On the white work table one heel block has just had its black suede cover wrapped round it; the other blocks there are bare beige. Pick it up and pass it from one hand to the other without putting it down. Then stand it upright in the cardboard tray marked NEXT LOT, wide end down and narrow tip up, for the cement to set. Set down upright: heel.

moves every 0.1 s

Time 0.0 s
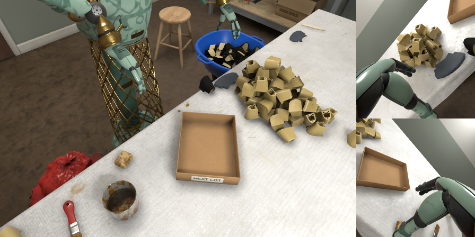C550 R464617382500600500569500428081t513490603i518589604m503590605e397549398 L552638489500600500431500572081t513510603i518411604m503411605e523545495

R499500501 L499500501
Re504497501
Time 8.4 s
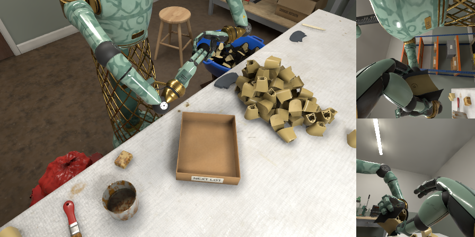C550 R513620413536519591556417496068t513499604i518580605m503580605e447600393 L519625430451548428581556483038t513492604i518440605m503442605e531574474

R495498502 L497500500
hold
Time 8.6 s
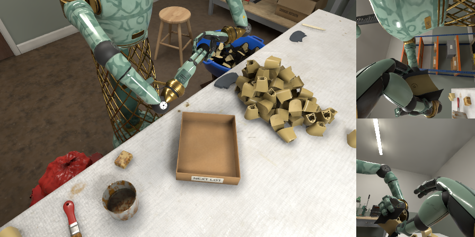C550 R512620413536519591556417495068t513499604i518580605m503580605e447600392 L518626430451548428581557483038t513492604i518440605m503442605e531574474

hold
hold
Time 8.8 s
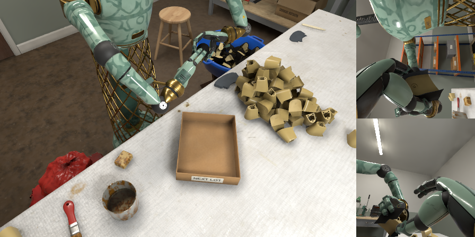C550 R512620413536519591556417496068t513499604i518580605m503580605e447600392 L518625430451548428581556483038t513492604i518440605m503442605e531574473

R503503512502501500500t500502500i500498500m500498500
R509507522503502500500t500506500i500495500m500495500
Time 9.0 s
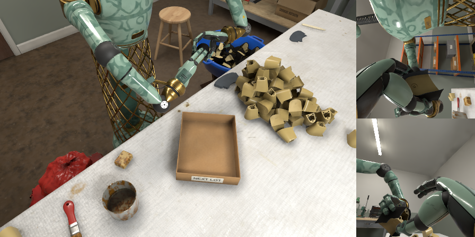C550 R514621416537517591556417493066t513500604i518579605m503579605e447600392 L518625430451548428581556483038t513492604i518440605m503442605e531574473

R511507525503503499500i500495500
R510506524503503499500t500506500i500495500m500495500
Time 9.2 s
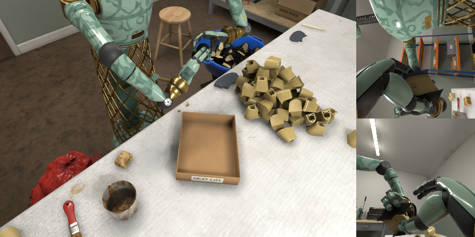C550 R517623422539515591555417490059t513504604i517575605m504575605e449602394 L518625430451548428581556483038t513491604i518440605m503442605e531574473

R507505521503503499500t500505500i500495500m500495500
R505503516503503499500t500505500i500495500m500495500
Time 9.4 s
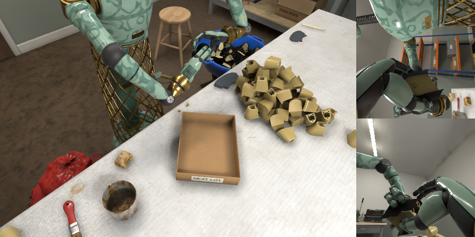C550 R519624426541513590554417487053t513507604i517572605m504572605e450604396 L519625430451548428581556483038t513492604i518440605m503442605e531574473

R501501509502502500500t500505500i500495500m500495500
Rt500505500i500495500m500495500
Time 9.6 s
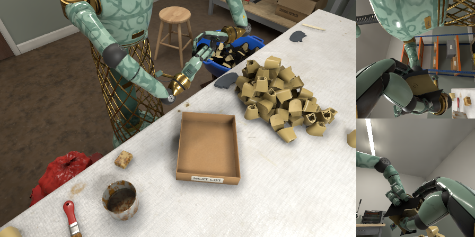C550 R519625427542511590554417485048t513509604i517569605m504569605e451605397 L519625430451548428581556483038t513491604i518440605m503442605e531574473

Rt500500501i500495500m500495500
Rt500499500i500495500m500495500
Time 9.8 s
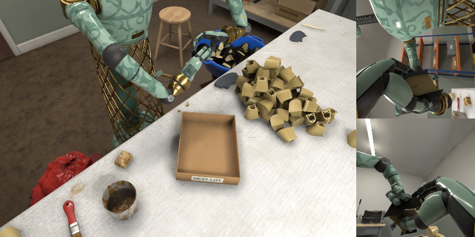C550 R519624427542512590554417485045t512509605i517567605m504567605e450605397 L518625430451548428581556483038t512491604i518440605m503442605e531574473

Ri500495500m500495500
R498499501i500495500m500495500
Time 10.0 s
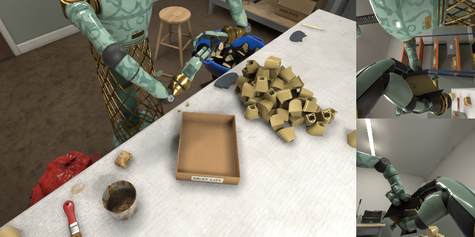C550 R519624427542512590554417485042t512508605i517563605m504563605e450604397 L518625430451548428581556483038t513492604i518440605m503442605e531574473

Ri500495500m500495500
Ri500495500m500495500
